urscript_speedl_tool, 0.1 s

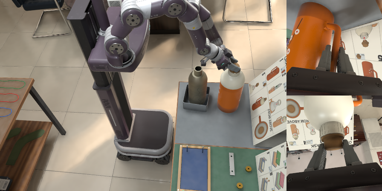R 319 1010 913, 73 68 2, -4 2 100, 42. L 349 1213 1007, 36 62 -70, 89 1 45, 20. Base. Camera 1344, -11 79 61, 99 13 0

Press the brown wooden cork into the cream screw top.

speedl(in_tool([0.000, 0.000, 0.000, 0.00, 0.00, 0.00]), a=5) # right
rq_move(65) # right
speedl(in_tool([0.000, 0.000, 0.000, 0.00, 0.00, 0.00]), a=5) # left
rq_move(156) # left
set_base([0.000, 0.000, 0.00])
